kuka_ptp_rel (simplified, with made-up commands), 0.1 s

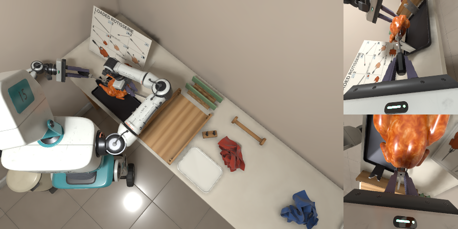R joints 104 43 -109 107 -86 100 -6, 408 -283 111, -14 -35 -93, 92 -38 1, 24. L joints 54 36 -65 75 -48 52 -136, 540 12 89, 7 -94 -33, -61 22 -76, 27. Torso joints 396. Base. Camera -128 -398 1286, 32 -9 -94, -2 -100 9

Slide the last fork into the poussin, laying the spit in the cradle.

R: PTP_REL {A1 0.03, A2 0.34, A3 0.27, A4 1.25, A5 0.95, A6 0.16, A7 2.96}
R: GRIP(1.0)
L: PTP_REL {A1 1.19, A2 -1.60, A3 0.03, A4 -3.07, A5 0.39, A6 3.19, A7 -1.15}
L: GRIP(0.0)
